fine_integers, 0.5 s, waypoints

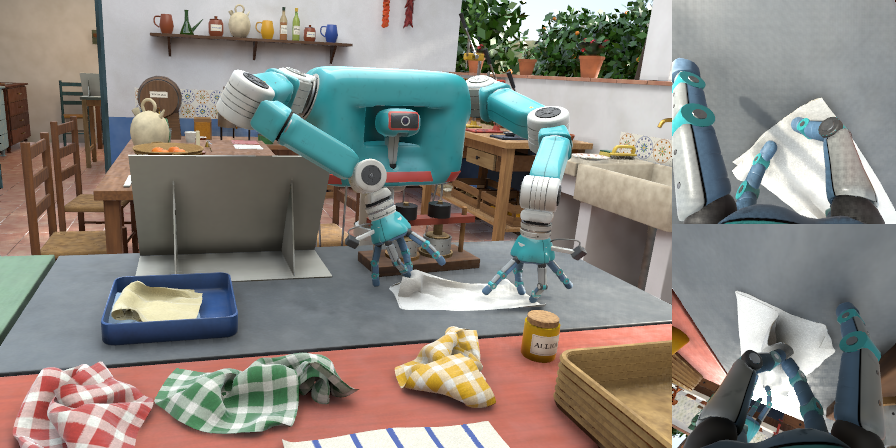R 479 -128 50, 30 36 -88, -76 65 1, 0, tips 0 -7 123, 75 0 122, 0 6 122, -75 0 122. L 563 112 13, 0 1 -100, 100 -8 0, 27, tips 0 20 123, 96 0 108, 0 -20 123, -96 0 108. Base. Camera 1489 -644 452, -91 32 -26, 32 95 4
47883,-12788,4970,-11220,24445,2846,0,0,-657,12281,7473,0,12237,0,576,12231,-7531,0,12214,56329,11167,1332,-23022,-21229,-172,2691,0,1993,12306,9634,0,10840,0,-2038,12301,-9649,0,10827,0,0,0

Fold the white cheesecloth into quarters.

48062,-9938,5403,-11213,24439,2858,0,0,1677,10546,7472,0,12132,0,-2624,9492,-7477,0,12217,56300,11210,1094,-23016,-21222,-152,2886,0,2061,12346,9596,0,10885,0,-2189,12394,-9556,0,10874,-3,0,0
